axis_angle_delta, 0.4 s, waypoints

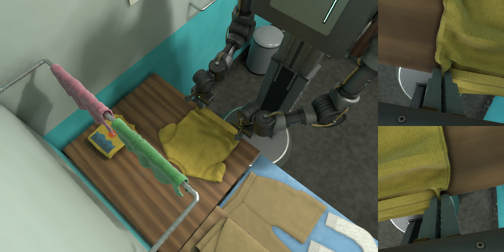R 323 -219 778, 0 0 -100, 1 -100 0, 3. L 322 26 778, 0 0 -100, 1 -100 0, 3. Base. Camera 854 218 1882, -32 -33 -89, -68 73 -2

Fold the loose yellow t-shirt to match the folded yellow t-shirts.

right position: 2.1 0.0 0.0; rotation: -0.56 -0.77 0.30 0.1; gripper: 0.0
left position: 2.1 0.0 0.0; rotation: -0.11 -0.95 -0.31 0.1; gripper: 0.0
